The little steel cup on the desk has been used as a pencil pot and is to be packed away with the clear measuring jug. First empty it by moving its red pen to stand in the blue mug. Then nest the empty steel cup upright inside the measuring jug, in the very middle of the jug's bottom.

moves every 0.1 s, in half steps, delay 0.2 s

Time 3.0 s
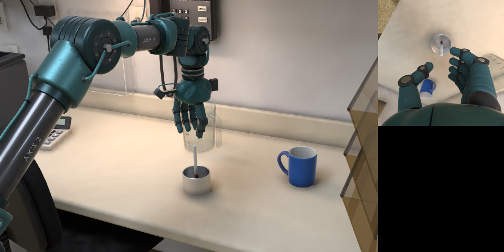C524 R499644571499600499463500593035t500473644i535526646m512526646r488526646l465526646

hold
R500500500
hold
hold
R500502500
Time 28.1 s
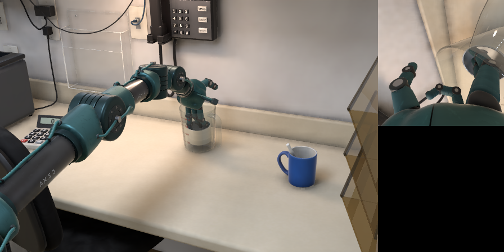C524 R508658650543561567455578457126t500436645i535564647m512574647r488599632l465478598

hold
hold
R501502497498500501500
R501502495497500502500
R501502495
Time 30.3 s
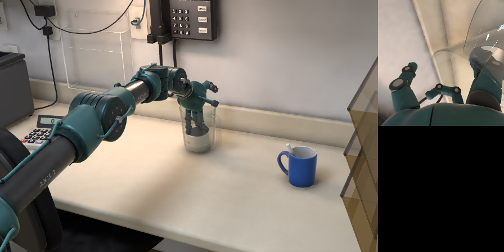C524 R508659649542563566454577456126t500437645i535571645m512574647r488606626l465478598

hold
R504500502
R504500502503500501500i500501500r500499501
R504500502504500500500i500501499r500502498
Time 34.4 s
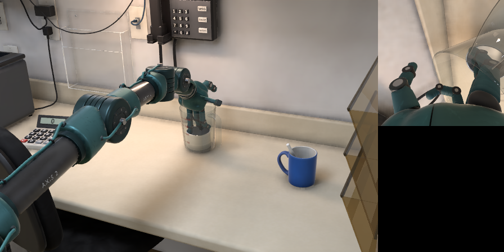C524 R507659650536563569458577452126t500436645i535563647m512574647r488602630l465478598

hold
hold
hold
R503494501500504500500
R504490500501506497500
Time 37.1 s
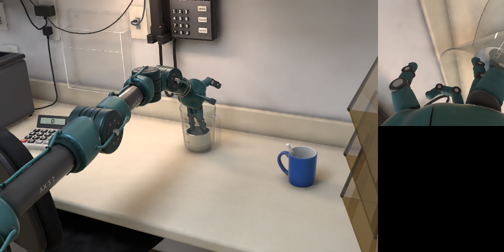C524 R510657650552558563455581463126t500437645i535596633m512574647r488603629l465478598

Ri500504497
hold
hold
R501500497
R502500496
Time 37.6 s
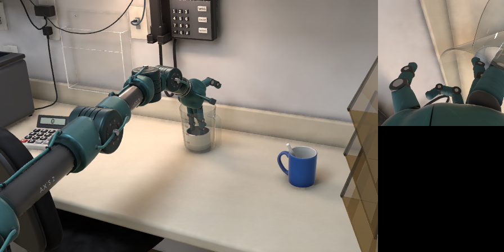C524 R510657650552558563455581463126t500437645i535604628m512574647r488603629l465478598

R502498496
R502504496
hold
hold
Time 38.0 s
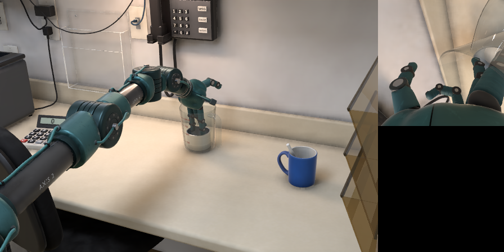C524 R510657650552558563455581463126t500436645i535604628m512574647r488603629l465478598

hold
R498490501
R498480501
R497466499502500499500
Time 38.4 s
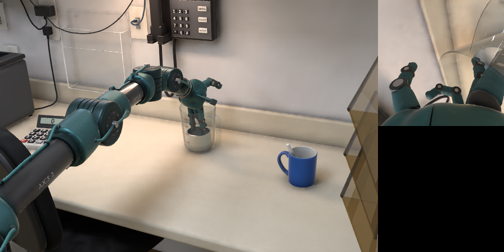C524 R511657649552558563455581463126t500436645i535604628m512574647r488603629l465478598

R497456499503500498500
R496440498503500498500
R496436498503500498500
R497420495505500497500
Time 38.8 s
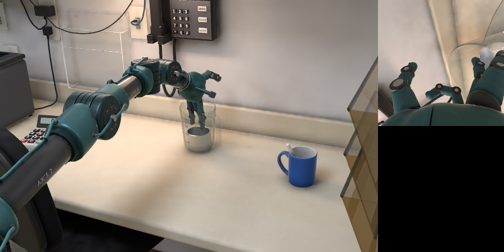C524 R510649649552556564455582464126t500436645i535604628m512574647r488603629l465478598

R496414493507500496500
R493408488508500498500
R491416480506500499500
R487430468501500502500
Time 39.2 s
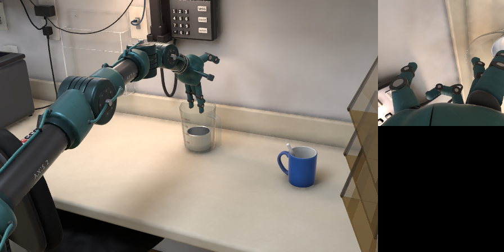C524 R510633648553552566457584468126t500437645i535604628m512574647r488603629l465478598

R483452459494500506500
R482466457491500508500
R484476461492500507500
R488486470494500506500
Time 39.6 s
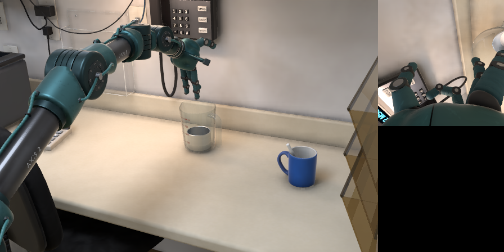C524 R506620642552554566456583467126t500436645i535604628m512574647r488603629l465478598

R493490479495500503500
R497496490497500502500
hold
hold
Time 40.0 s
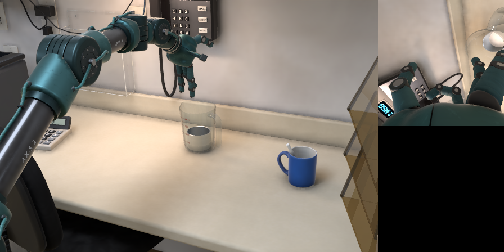C524 R504617636551558564453581464126t500436645i535604628m512574647r488603629l465478598

hold
Ri500490508r500489509l500510523
Rt500499500i500480514r500484512l500521536
Rt500495500r500480513l500535536
Rt500492500i500483510r500488507l500540526
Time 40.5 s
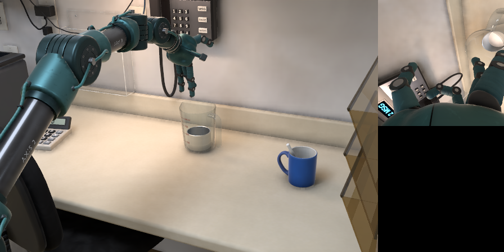C524 R504617636550558564453581464126t500437645i535602630m512574647r488600631l465479603

Rt500493501i500488507r500495502l500539515
Rt500493501i500491505r500494502l500533508
Rt500495500i500494502r500498499l500522503
Rr500495501l500523501
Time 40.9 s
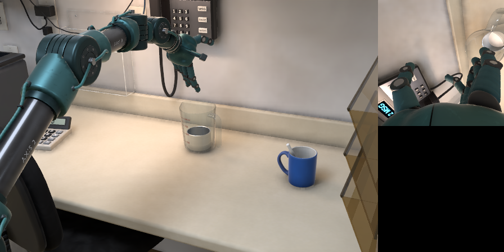C524 R504617636550558564453581464126t500430645i535580644m512574647r488577647l465522644

Rt500498499r500499499l500521500
Rr500503498l500519500
Rl500514499
Rl500514499
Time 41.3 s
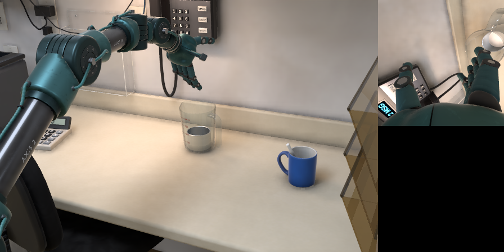C524 R504617636550558564453581464126t500425645i535574646m512574647r488570649l465553647

Rl500507500
Rl500503500
Rl500503500
hold
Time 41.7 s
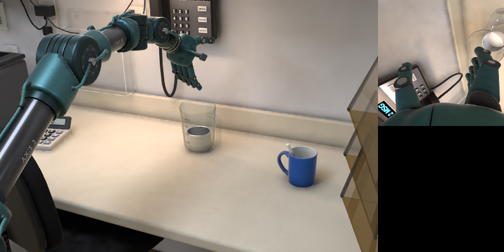C524 R504617636550558564453581464126t500425644i535574646m512574647r488574647l465571647

hold
hold
hold
hold
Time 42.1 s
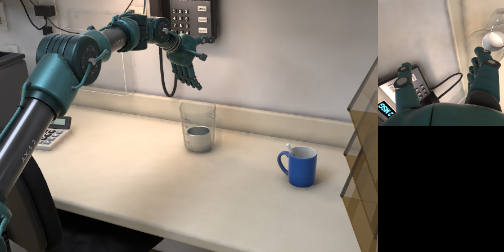C524 R504617636550558564453581464126t500424644i535574646m512574647r488574647l465574647

hold
hold
